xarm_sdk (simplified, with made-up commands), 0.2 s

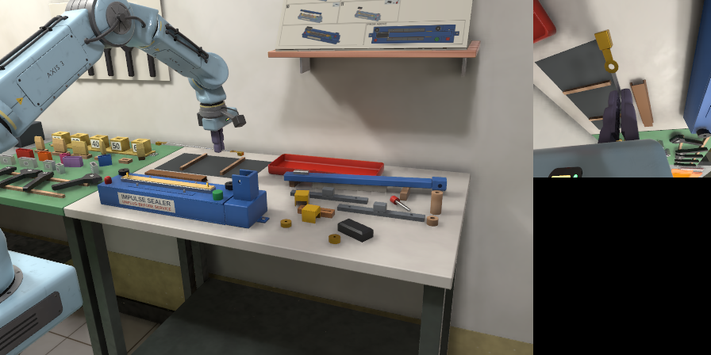R 725 -60 101, 8 -1 -100, -99 9 -8, 3. Base. Camera -286 -693 454, 84 41 -35, 42 -90 -5
arm.set_servo_cartesian([725.2, -60.4, 100.5, -175.3, 0.0, -94.9])
arm.set_gripper_position(40)
base.move(0.0, 0.0, 0.0)

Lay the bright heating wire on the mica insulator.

arm.set_servo_cartesian([676.3, -68.6, 105.5, -175.9, 0.2, -93.4])
arm.set_gripper_position(5)
